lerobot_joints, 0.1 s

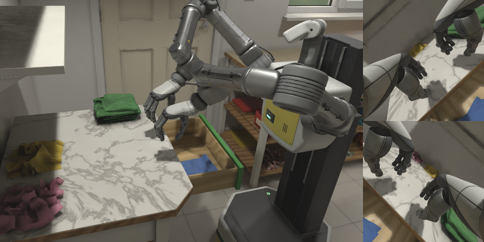R joints 132 58 -122 116 -108 40 -97, 589 -104 879, 16 2 -99, 96 23 16, 37, tips 14 25 134, 25 77 135, 7 78 135, -11 78 132. L joints 115 53 -94 113 -112 61 -99, 588 30 881, 16 -2 -99, -96 23 -17, 37, tips 14 -24 134, 25 -78 136, 7 -77 135, -11 -78 131. Torso joints 477. Base. Camera 875 919 1457, -30 -82 -49, -95 32 5
{"right_j1.pos": 132.5, "right_j2.pos": 58.1, "right_j3.pos": -121.8, "right_j4.pos": 115.9, "right_j5.pos": -108.4, "right_j6.pos": 40.1, "right_j7.pos": -97.4, "right_grip.pos": 35, "right_thumb_x.pos": 14.3, "right_thumb_y.pos": 24.5, "right_thumb_z.pos": 133.8, "right_index_x.pos": 25.0, "right_index_y.pos": 77.2, "right_index_z.pos": 135.1, "right_middle_x.pos": 6.8, "right_middle_y.pos": 77.7, "right_middle_z.pos": 135.3, "right_ring_x.pos": -11.3, "right_ring_y.pos": 78.1, "right_ring_z.pos": 131.5, "left_j1.pos": 114.7, "left_j2.pos": 53.0, "left_j3.pos": -93.8, "left_j4.pos": 112.6, "left_j5.pos": -111.7, "left_j6.pos": 61.2, "left_j7.pos": -98.7, "left_grip.pos": 36, "left_thumb_x.pos": 14.2, "left_thumb_y.pos": -24.3, "left_thumb_z.pos": 134.2, "left_index_x.pos": 25.1, "left_index_y.pos": -77.6, "left_index_z.pos": 135.5, "left_middle_x.pos": 6.5, "left_middle_y.pos": -77.4, "left_middle_z.pos": 135.3, "left_ring_x.pos": -11.4, "left_ring_y.pos": -78.0, "left_ring_z.pos": 131.4, "t1.pos": 477.2, "forward.pos": 0.0, "left.pos": 0.0, "turn_left.pos": 0.0}

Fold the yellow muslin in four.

{"right_j1.pos": 132.7, "right_j2.pos": 58.1, "right_j3.pos": -121.8, "right_j4.pos": 116.1, "right_j5.pos": -108.4, "right_j6.pos": 40.2, "right_j7.pos": -97.2, "right_grip.pos": 35, "right_thumb_x.pos": 14.7, "right_thumb_y.pos": 25.1, "right_thumb_z.pos": 133.9, "right_index_x.pos": 24.9, "right_index_y.pos": 76.4, "right_index_z.pos": 135.0, "right_middle_x.pos": 6.8, "right_middle_y.pos": 76.9, "right_middle_z.pos": 135.2, "right_ring_x.pos": -11.3, "right_ring_y.pos": 78.1, "right_ring_z.pos": 131.5, "left_j1.pos": 114.8, "left_j2.pos": 53.2, "left_j3.pos": -93.8, "left_j4.pos": 112.9, "left_j5.pos": -111.7, "left_j6.pos": 61.3, "left_j7.pos": -98.5, "left_grip.pos": 36, "left_thumb_x.pos": 14.4, "left_thumb_y.pos": -24.3, "left_thumb_z.pos": 134.2, "left_index_x.pos": 25.1, "left_index_y.pos": -76.8, "left_index_z.pos": 135.5, "left_middle_x.pos": 6.5, "left_middle_y.pos": -77.0, "left_middle_z.pos": 135.3, "left_ring_x.pos": -11.3, "left_ring_y.pos": -77.5, "left_ring_z.pos": 131.4, "t1.pos": 477.2, "forward.pos": 43.1, "left.pos": -12.0, "turn_left.pos": 0.0}
